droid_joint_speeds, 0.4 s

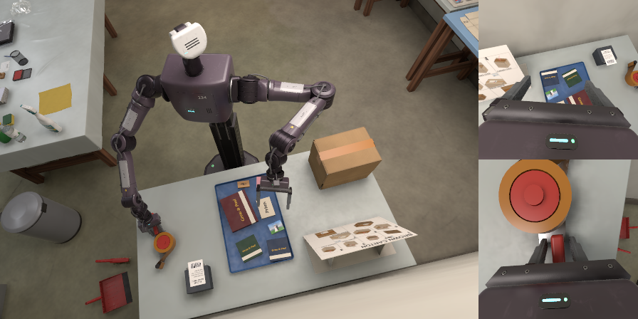R joints 52 33 -82 45 -36 -2 -116, 613 -274 21, 34 19 -92, 50 -87 0, 44. L joints 129 89 -122 124 -62 -18 -60, 512 359 410, 64 0 -77, 0 -100 0, 110. Torso joints 919. Base. Camera 844 371 1492, -43 -15 -89, -13 99 -10

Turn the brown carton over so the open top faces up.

[0.01, -0.02, 0.00, -0.03, 0.00, 0.01, -0.01, 0.60, 0.00, -0.02, 0.00, -0.01, 0.00, 0.00, 0.01, 0.00, 0.000, 0.000, 0.000, 0.000]
